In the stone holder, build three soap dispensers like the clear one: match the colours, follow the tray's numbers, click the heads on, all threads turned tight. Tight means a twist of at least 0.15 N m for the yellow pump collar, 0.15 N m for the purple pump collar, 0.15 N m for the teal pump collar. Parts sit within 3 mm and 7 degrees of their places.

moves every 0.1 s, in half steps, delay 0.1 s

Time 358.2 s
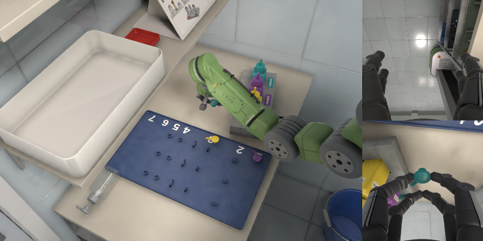C550 R514721465517591538408500539025t518479647i518520647m482506646r482493646e556679386 L433707281500600500551500586126t518574647i518426647m482426647r482574647e507662271

R576470573500536498500i498493498
R578472573500536498500i498493498
R578472573500534500500i498493498
R576472571500534500500i498493498
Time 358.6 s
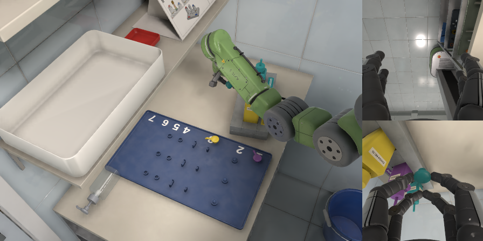C550 R533714483527591532423501564025t518479647i518521647m482506646r482493646e557671401 L433707281500600500551500586126t518574647i518426647m482426647r482574647e507662271

R578472569502534500500i498493498
R580476568502536500500i498493498
R580478566502534500500i498493498
R577480559502532500500i498493498
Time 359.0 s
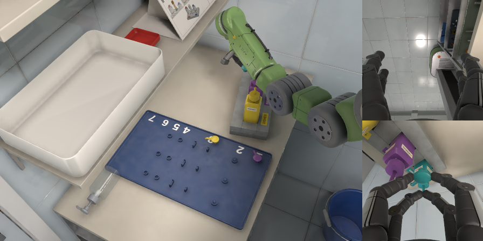C550 R548710497534591525440501580025t518479647i518521647m482506646r482493646e559663412 L433707281500600500551500586126t518574647i518426647m482426647r482574647e507662271

R568484548502526500500i498493498
R547486532502518500500i498493498
R528490519500512500500i498493498
R514494505i497494498
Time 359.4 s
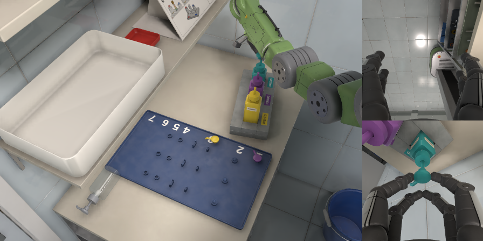C550 R562707508538591518457500590025t518479647i518521647m482506646r482493646e563652423 L433707282500600500551500586126t518574647i518426647m482426647r482574647e507662271

Ri497494498
Ri497493498
Ri497493498
Ri497493498
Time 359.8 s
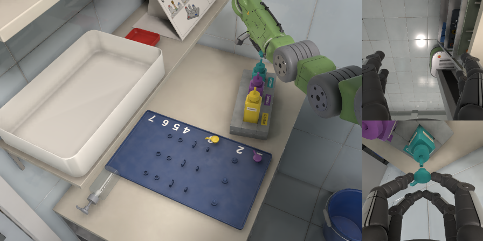C550 R563706509539591517459501591025t518479647i518521647m482506646r482493646e563649425 L433707281500600500551500586126t518574647i518426647m482426647r482574647e507662271

Ri497494498
Ri497494498
R501496492i497493498
Ri497493498
Ri497493498
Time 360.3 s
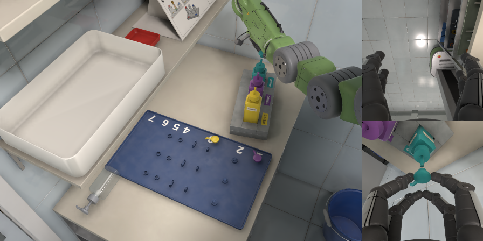C550 R563706508538591517459500591025t518479647i518521647m482506646r482493646e563650424 L433707281500600500551500586126t518574647i518426647m482426647r482574647e507662271

Ri497494498
R500498496i497494498
R500502496i497493498
R500510496502498500500i497493498
R500514496i497493498
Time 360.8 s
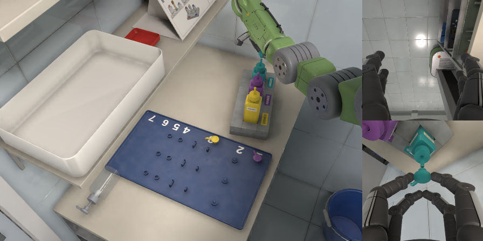C550 R563707508539591517459500591025t518479647i518521647m482506646r482493646e563650424 L433707281500600500551500586126t518574647i518426647m482426647r482574647e507662271

R500514496500498500500i497494498
R500510496i497494498
Ri497493498
Ri497493499
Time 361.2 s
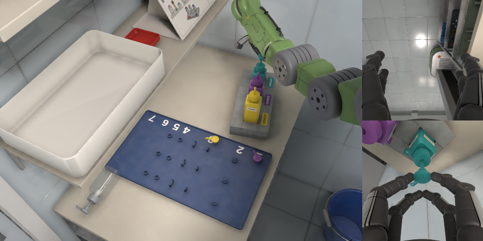C550 R563710508538591518458500591025t518479647i518521646m482506646r482493646e563652424 L433707281500600500551500586126t518574647i518426647m482426647r482574647e507662271

Ri497493499
Ri497493498
R500498496i497493498
R500504496i497493498
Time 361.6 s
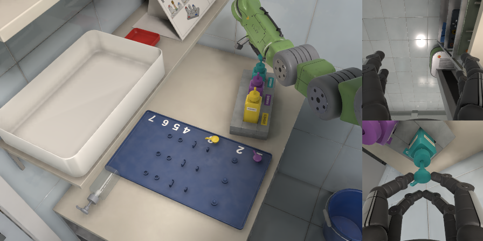C550 R563710508538591518458500591025t518479647i518521647m482506646r482493646e563652424 L433707281500600500551500586126t518574647i518426647m482426647r482574647e507662271

R500506496t500503499i498496499m500497499r500503499
Rt500501500i500499500m500499500r500501500
Rt500499500i500501500m500501500r500499500
Rt500498500i500501500m500502500r500498500
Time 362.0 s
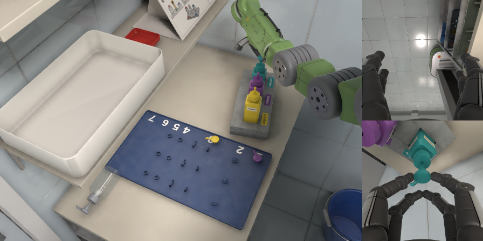C550 R563711508538591518458500591026t518479647i518521647m482506646r482493646e563652424 L433707281500600500551500586126t518574647i518426647m482426647r482574647e507662271

Rt500498500i500502500m500502500r500498500
Rt500497500i500503500m500503500r500497500
Rt500493500i500507500m500511500r500489500
Rt500495500i500504499m500516500r500484500
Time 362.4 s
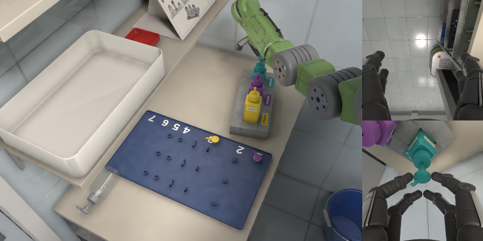C550 R563711508538591518458500591032t518475647i518524647m482509646r482490646e563652424 L433707281500600500551500586126t518574647i518426647m482426647r482574647e507662271

Rt500499499i500501499m500514500
Rt500503499m500509500
Rt500503500
Ri500499500
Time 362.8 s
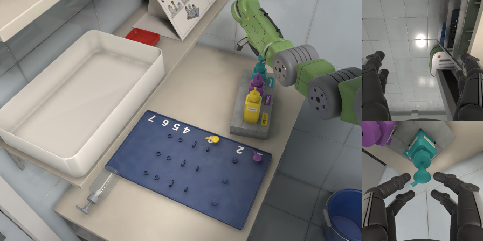C550 R563711508538591518458500591038t518473646i518527646m482524646r482476646e563652424 L433707281500600500551500586126t518574647i518426647m482426647r482574647e507662271

hold
hold
R502490496
R502482496
R502478496
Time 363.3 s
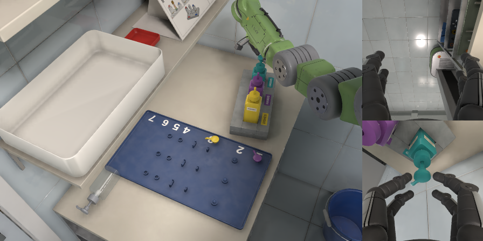C550 R563710508538591518458500591035t518475647i518526646m482525646r482475646e563652423 L433707281500600500551500586126t518574647i518426647m482426647r482574647e507662271

R502480496
R502488496
hold
hold
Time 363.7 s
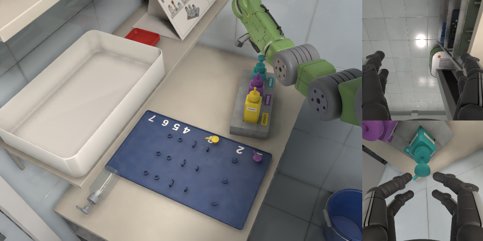C550 R563707508538591518458500591035t518475647i518526646m482525646r482475646e564652424 L433707281500600500551500586126t518574647i518426647m482426647r482574647e507662271

Rt500503500i500498500m500498500r500502500
Rt500505500i500495500m500495500r500504500
R500496496t500505500
Rt500505500i500495500m500495500r500504500
Rt500505500i500495500m500495500r500504500
Rt500505500m500495500r500504500
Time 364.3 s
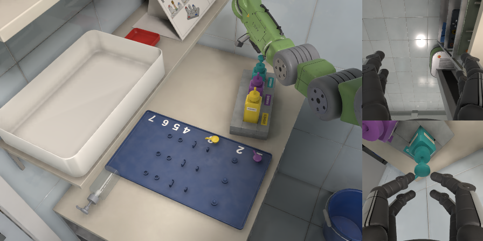C550 R563707508538591518458500591025t518480647i518521646m482521646r482479646e563651424 L433707281500600500551500586126t518574647i518426647m482426647r482574647e507662271

Rt500505500i500495500m500495500r500504500
Rt500505500i500495500m500495500r500504500
Rt500505500m500495500r500504500
Rt500505500i500495500m500495500r500504500
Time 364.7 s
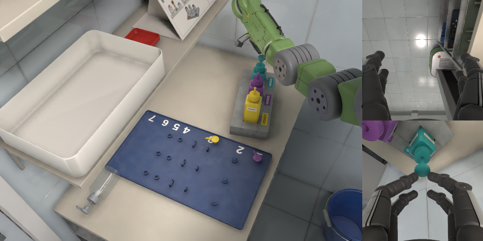C550 R563707508538591518458500591011t518487647i518515646m482514647r482484646e563651424 L433707281500600500551500586126t518574647i518426647m482426647r482574647e507662271

Rt500505500i500495500m500495500r500504500
Rt500505500i500495500m500495500r500504500
Rt500505500i500495500m500495500r500504500
Ri500495500m500495500r500504500
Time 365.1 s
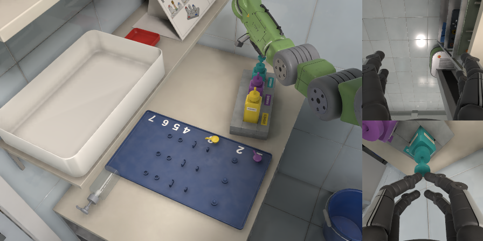C550 R563707508538591518458500591000t518494647i518509647m482508647r482488646e563651424 L433707281500600500551500586126t518574647i518426647m482426647r482574647e507662271

Ri500495500r500504500
R502504496r500504501
R502510498r500505500
R502518496t500507497i500490496m500491496r500508497
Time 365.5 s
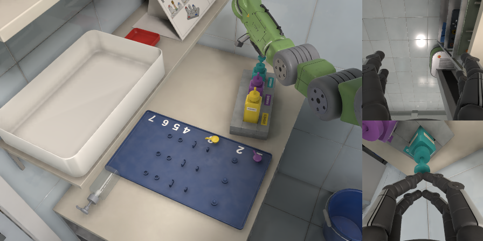C550 R563707508538591518458500591000t518494647i518507647m482506647r482491647e563651424 L433707281500600500551500586126t518574647i518426647m482426647r482574647e507662271

R502526496t500515492i500478489m500479489r500519489
R504532498t500523486i500467479m500468479r500530480
R506532499t501529480i500459469m500460469r500538471
R505522494
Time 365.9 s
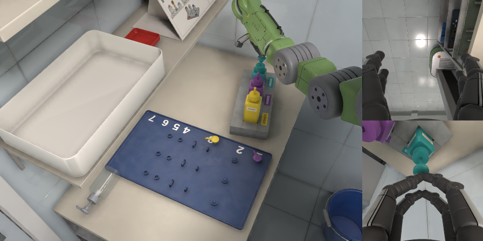C550 R563708509538591519458499591000t517497646i518506646m482504646r482494646e563650425 L433707281500600500550500586126t518574647i518426647m482426647r482574647e507662271

R505512490i500460470
R505502492
R505494494t500527482i500461471m500462471r500536473
R505492494t500517489i500472482m500474482r500525483
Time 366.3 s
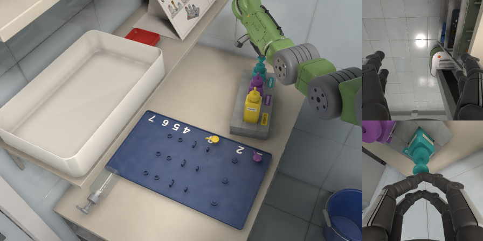C550 R563708509538591518458500591000t518497646i518506646m482503646r482494646e564651424 L433707281500600500551500586126t518574647i518426647m482426647r482574647e507662271

Rt500495498i500498496m500500496r500501496
R501494494t500481501i500517500m500519500r500483501
Rt500480501i500520501m500522501r500481501
hold
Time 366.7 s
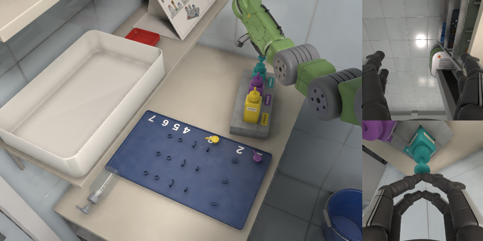C550 R563708508538591518458500591001t518490645i518507644m482507644r482491644e564652424 L433707281500600500551500586126t518574647i518426647m482426647r482574647e507662271

Rr500492501
hold
R502500496
R502506496
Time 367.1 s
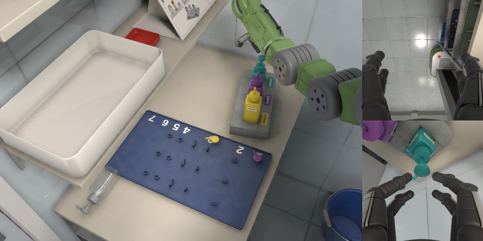C550 R563708508538591518458500591034t518475646i518525646m482525646r482475646e563651424 L433707281500600500550500586126t518574647i518426647m482426647r482574647e507662271

R500512496
R500516496
R500516496
hold
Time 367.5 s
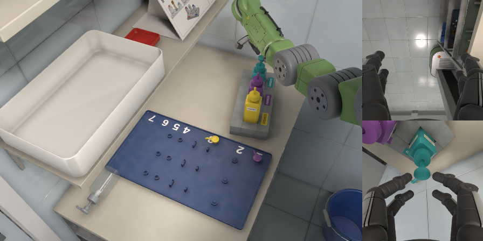C550 R563711508538591518458500591034t518475646i518525646m482526646r482475647e563652424 L433707281500600500551500586126t518574647i518426647m482426647r482574647e507662271

hold
hold
Rt500502500i500498500m500498500r500503500
Rt500504500i500496500m500496500r500505500
Rt500504500i500496500m500496500r500505500
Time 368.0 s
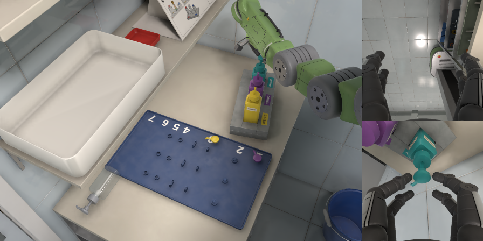C550 R563712508538591518458500591032t518476646i518524646m482525646r482476647e563652424 L433707281500600500551500586126t518574647i518426647m482426647r482574647e507662271

Rt500504500i500496500m500496500r500504500
Rt500505499i500493498m500493498r500507498
Rt500516494i500477491m500478491r500522491
Rt500525488i500464481m500467482r500534481
